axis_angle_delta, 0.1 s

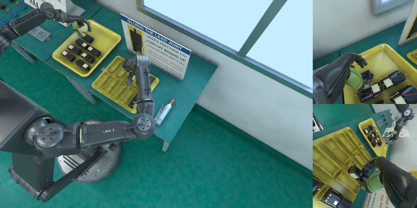R 533 -176 896, 28 -7 -96, -7 99 -9, 27, tips 15 25 124, 24 67 125, 6 66 125, -10 42 56, -22 42 51. L 595 244 891, -8 -37 -93, -100 7 6, 48, tips 15 -15 124, 23 -79 125, 6 -78 125, -10 -40 66, -21 -39 60. Base. Camera 145 -580 1797, 30 20 -93, 55 -84 0

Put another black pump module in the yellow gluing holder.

right position: 0.7 -2.2 -1.8; rotation: 0.59 0.52 -0.62 7.2; gripper: 1.2; thumb: 0.2 1.6 -0.4; index: -0.1 -0.9 -0.2; middle: 0.0 -0.8 -0.2; ring: 0.0 0.0 0.1; little: 0.1 0.0 0.0
left position: 0.6 1.7 -1.9; rotation: -0.60 -0.48 0.63 5.0; gripper: 4.8; thumb: 0.0 0.0 0.0; middle: 0.0 0.0 0.0; ring: 0.0 0.0 0.0; little: 0.0 0.0 0.0
